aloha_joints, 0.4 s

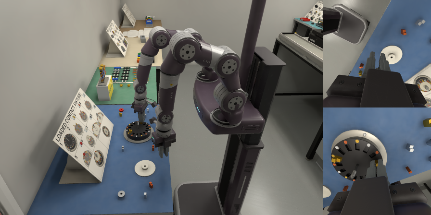R joints -10 43 26 94 -1 16 30, 434 -121 61, 0 0 -100, -33 -95 0, 7. L joints 7 18 38 118 2 6 101, 327 220 122, 1 0 -100, 94 34 1, 14. Torso joints 835. Base. Camera 374 963 877, -4 -83 -56, -100 5 0
[0.119, 0.309, 0.661, 2.053, 0.043, 0.111, 1.756, 0.15, -0.183, 0.759, 0.459, 1.641, -0.014, 0.284, 0.528, 0.07, 0.835, 0.000, 0.000, 0.000]

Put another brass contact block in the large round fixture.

[0.119, 0.309, 0.661, 2.053, 0.043, 0.111, 1.756, 0.15, -0.182, 0.761, 0.459, 1.640, -0.012, 0.285, 0.525, 0.23, 0.835, 0.000, 0.000, 0.000]
